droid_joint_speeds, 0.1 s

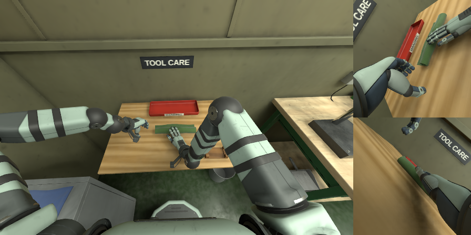R joints 105 -12 17 112 -2 71 -10, 477 6 -20, 40 26 -88, 85 25 46, 26, tips 47 87 63, 22 121 81, 4 131 84, -14 124 78. L joints 121 48 48 120 35 16 -53, 489 169 92, 1 0 -100, -89 46 -1, 52, tips 13 -7 104, 18 -71 105, 3 -72 105, -11 -72 102. Torso joints 798. Base. Camera 132 0 627, 64 -2 -77, -3 -100 0

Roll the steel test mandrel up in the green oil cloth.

[-0.04, -0.05, -0.10, -0.22, -0.07, -0.18, 0.03, 0.69, 0.000, 0.000, 0.000, 0.000, 0.000, 0.000, 0.000, 0.000, 0.000, 0.000, 0.000, 0.000, -0.01, -0.01, 0.00, -0.02, 0.00, -0.01, 0.00, 0.35, 0.000, 0.000, 0.000, 0.000, 0.000, 0.000, 0.000, 0.000, 0.000, 0.000, 0.000, 0.000, -0.001, 0.000, 0.000, 0.00]
